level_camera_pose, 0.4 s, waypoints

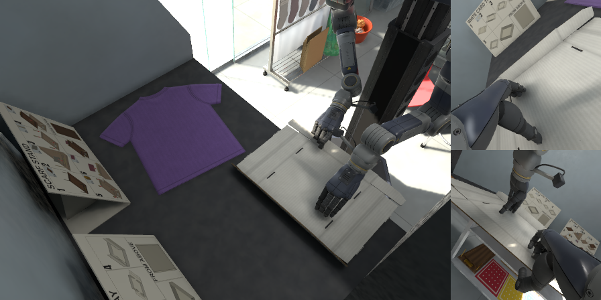R 303 987 702, -27 88 -38, -52 -47 -72, 29, tips 16 17 107, 16 77 108, 6 44 75, -10 40 66, -21 39 59. L 289 962 492, -2 100 -2, 74 3 67, 95, tips 15 9 124, 21 -103 125, 3 -98 124, -13 -105 121, -28 -104 103. Base. Camera 1738, -3 82 58, 100 4 0
R576747426473588462448453428029t500500500i500500500m500500500r500500500l500500500 L572741373498600498574503567095t500500500i500500500m500500500r500500500l500500500 B500500500

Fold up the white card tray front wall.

R574747424473589462448453428029 L573744374500600500574500567096m501494501r500499500
